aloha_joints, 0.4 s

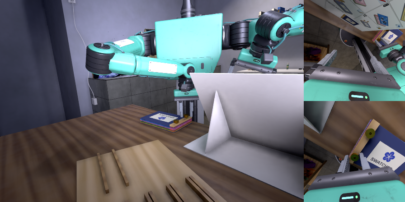R joints 81 9 -113 135 -114 80 119, 248 -3 53, 1 0 -100, 18 -98 0, 34. L joints 99 63 -103 132 117 -81 49, 343 218 206, -40 -23 -89, -20 -92 33, 110. Torso joints 596. Base. Camera 1034 52 312, -94 -27 -23, -26 96 -7
[1.723, 1.100, -1.790, 2.295, 2.047, -1.414, 0.854, 1.00, 1.406, 0.160, -1.966, 2.354, -1.998, 1.401, 2.081, 0.31, 0.596, 0.000, 0.000, 0.000]

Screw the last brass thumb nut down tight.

[1.723, 1.100, -1.790, 2.295, 2.047, -1.413, 0.855, 1.00, 1.530, 0.105, -2.049, 2.361, -1.971, 1.271, 1.347, 0.31, 0.596, 0.000, 0.000, 0.000]
